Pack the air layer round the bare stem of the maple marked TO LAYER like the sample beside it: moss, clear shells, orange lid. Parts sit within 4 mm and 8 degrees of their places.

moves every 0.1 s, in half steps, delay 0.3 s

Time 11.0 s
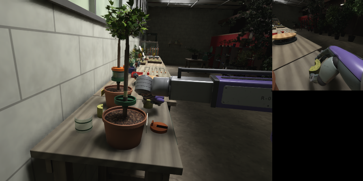C516 R523571445479576561589490544042t516515622i523576623m506569623r491530575l482531567e534537393

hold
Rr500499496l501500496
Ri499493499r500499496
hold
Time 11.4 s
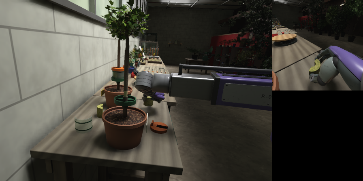C516 R523567445479576561589490544041t515515622i524575623m506568623r492529571l483531562e535534393

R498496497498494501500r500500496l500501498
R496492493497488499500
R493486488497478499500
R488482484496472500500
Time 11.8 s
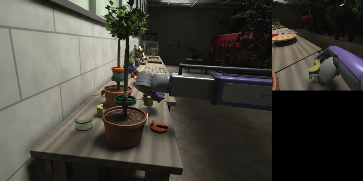C516 R523567445479576561589490544041t515514622i524574623m506567623r492528567l484530558e535534393

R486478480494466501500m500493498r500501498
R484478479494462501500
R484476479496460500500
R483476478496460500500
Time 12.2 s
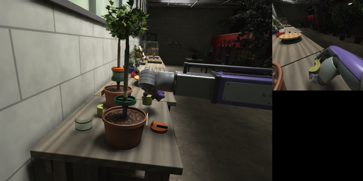C516 R521565443471577556582490556041t515514622i524574623m506567623r492528565l483531556e539531390

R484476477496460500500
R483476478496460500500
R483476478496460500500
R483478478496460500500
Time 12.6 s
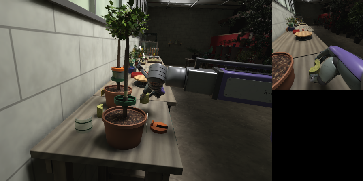C516 R516561438458580544565493576041t515514622i524574623m506567623r492529564l483531556e546526387

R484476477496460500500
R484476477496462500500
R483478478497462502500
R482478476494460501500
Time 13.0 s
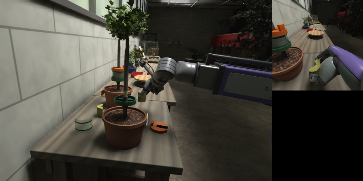C516 R512556432448581528541495591041t515514622i524574623m506567623r492529564l483531556e554522386

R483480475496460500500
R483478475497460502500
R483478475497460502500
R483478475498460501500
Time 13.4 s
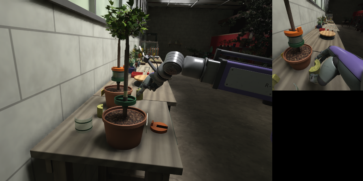C516 R508552427443581510515498599041t515514622i524574623m506567623r492529564l483531556e559517387

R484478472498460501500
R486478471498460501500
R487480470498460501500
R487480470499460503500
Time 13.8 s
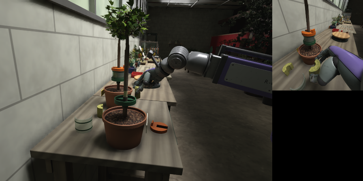C516 R504548421442581492487500599041t515514622i524574623m506567623r492529564l483531556e563514390

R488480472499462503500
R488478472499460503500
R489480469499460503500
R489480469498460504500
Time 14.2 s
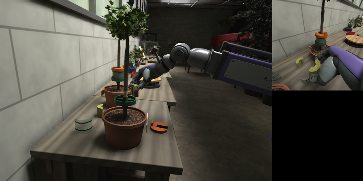C516 R501544414446581476460501592041t515514622i524574623m506567623r492529564l483531556e565511393

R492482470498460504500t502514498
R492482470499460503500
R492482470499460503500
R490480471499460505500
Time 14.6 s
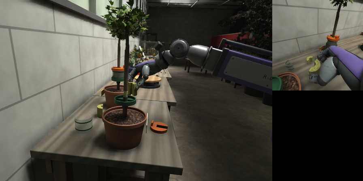C516 R499540407453580462437500578041t515514622i524574623m506567623r492529564l483531556e565508397

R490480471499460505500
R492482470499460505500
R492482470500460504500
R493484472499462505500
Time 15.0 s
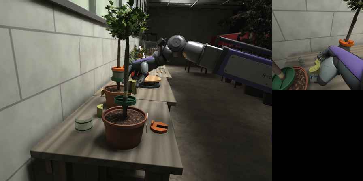C516 R497537401464579450418498557041t516514622i524574623m506567623r492529564l483531556e562506402

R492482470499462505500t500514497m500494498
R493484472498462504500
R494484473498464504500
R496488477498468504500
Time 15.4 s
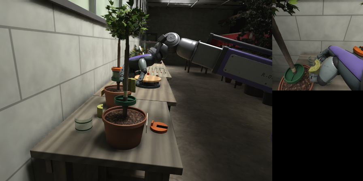C516 R495533394476578442406495533041t516514622i524574623m506567623r492529564l483531556e557504406

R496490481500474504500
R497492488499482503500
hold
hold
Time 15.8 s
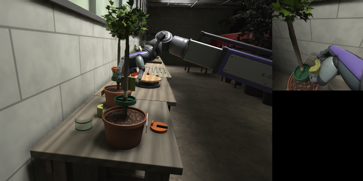C516 R494530388489577437401492508041t516515622i524575623m506567623r492529564l483531556e550502410

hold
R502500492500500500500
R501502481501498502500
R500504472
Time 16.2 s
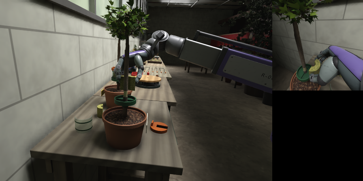C516 R494530386493577436400491500041t516515622i524575623m506567623r492529564l483531556e547502411

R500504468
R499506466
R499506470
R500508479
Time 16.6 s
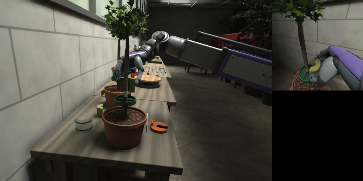C516 R494530382493577436400490499041t516515622i524575623m506567623r492529564l483531556e547502408

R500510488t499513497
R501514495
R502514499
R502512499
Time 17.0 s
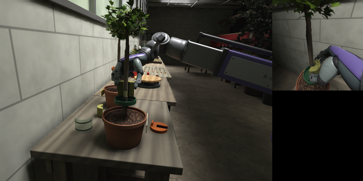C516 R493532377493577437400491499041t516515622i524575623m506567623r492529564l483531556e547504403

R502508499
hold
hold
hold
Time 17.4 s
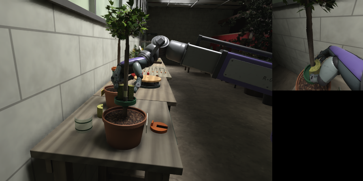C516 R493535376493577436400490499041t515515622i524575623m506568623r492529564l483531556e547506402

Rt500506499i499496500m500496499r500500499
R502498503t501500500i500501500m499500500r500500501
Rt500499500m500501500r499500500
Rr500500499
Rt499499500i500501500m500501500r500500499
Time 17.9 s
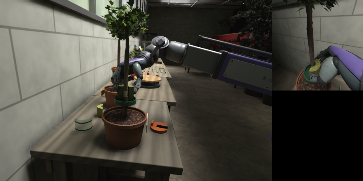C516 R493535376493577437400490499041t515515622i524575623m506568623r492529564l483531556e547507402

R503498505t499499500m500501500
R504492519t500495500i500505500m500505500r500500501l500500501
R505488536t500493500i500507500m500512500r500500503l500500502
R504486555502502499500t500492500i500510500m500517500r499502509l499500507
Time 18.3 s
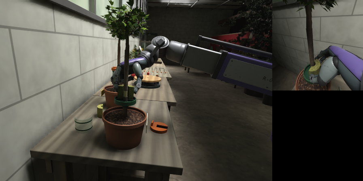C516 R493535376493577436400490499045t515513622i524577623m506570623r492529565l483531556e547507402

R502490563502506496500t500492499i500510499m500516499l499500510
R493508560505514488500t500491500i500511499m500514500r499502508l500500510
R482530549505524481500t500493500m500509500r500501505l500501508
R476544542508530477500t500497500l500501504
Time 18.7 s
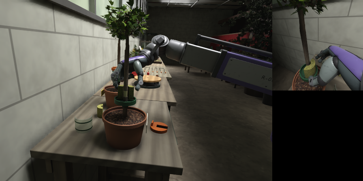C516 R493534383493577437400491500061t515506622i524584623m506581623r492529568l483531559e547505408

R473546534508532477500r500500501
R473542529510534478500t500502500l500501502
R474538527510534478500t500501500
R475532524510534478500
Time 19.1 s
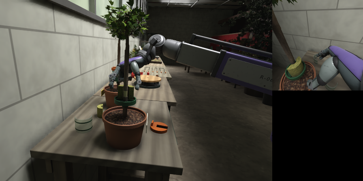C516 R490539394493580440401502514081t515498622i524595622m506595623r491531577l482532569e544505412

R474526522510534481500
R474520522511534482500
R474516522512536484500
R473516525513538486500
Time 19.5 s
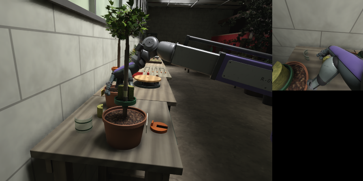C516 R485547400493584447408516537080t515499622i524595622m506595623r491531578l482532570e538507409

R470516524513536490500
R469516527515536494500
R468516528515536498500
R468518528518538503500
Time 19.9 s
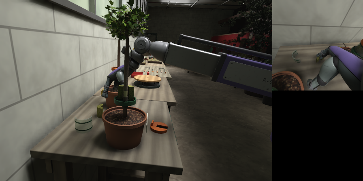C516 R479552405491589455423523560080t515499622i524595622m506595623r491531578l482532570e530507405

R468522525519536505500
R470520520521536504500
R476516514520536502500
R484508509519536501500
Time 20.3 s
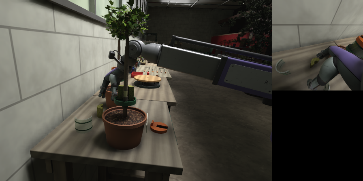C516 R472556411483593467442517579080t515499622i524595622m506595623r491531578l482532570e523509400

R495504507516536495500
R505500509512536493500
R509498508508532493500
R511496507505524493500
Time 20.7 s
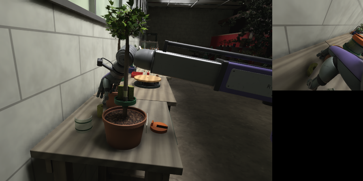C516 R466559415475596485463505593080t515499622i524595622m506595623r491531578l482532570e516514392

R508496507503518494500
R506496506
R504496502
hold
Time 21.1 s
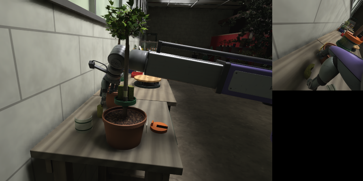C516 R467560417478597497485500599080t515499622i524595622m506595623r491531578l482532570e511514387

hold
hold
R499516498t500503500i500497501m500498500
R495532499498498501500t500505500i500495501m500496500
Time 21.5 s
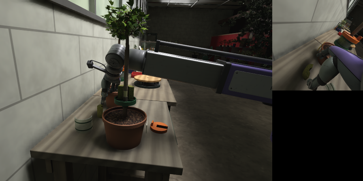C516 R468559417480598498489499599080t515499622i524595622m506595623r491531578l482532570e509514386

R492540498
R493540500t500504500i500495501m500496500
R495536499t500504500i500495501m500496500
R497528499i500494500m500496500
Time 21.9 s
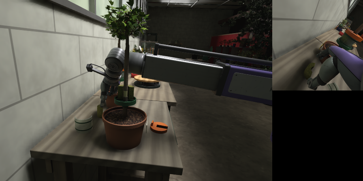C516 R467563417479598498488500599074t515503622i524592622m506593623r491531578l482532570e509516386

R498518501t500503500i500497500m500495500
R500510500t500503500i500498500m500495500
Rt500503500i500496500m500495500
Rt500503500m500495500
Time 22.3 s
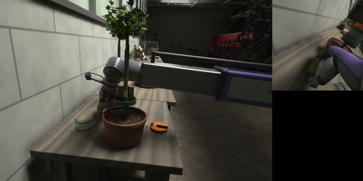C516 R465571416479598497488500599064t515507622i524585623m506588623r491531578l482532570e508523386

Rt500503500m500495500
Rt500503500i500497500m500494500
Rt500504500i500496500m500494500
Rt500504500m500494500
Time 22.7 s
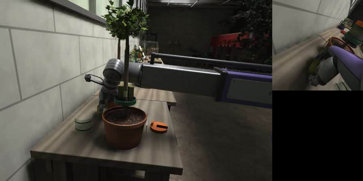C516 R465572416479598497488500599056t515511622i524581623m506582623r491531578l482532570e507524386

Rt500504500i500496500m500494500
Rt500499500i500494500m500499500
R501498502i500494500
Ri500493500m500500499
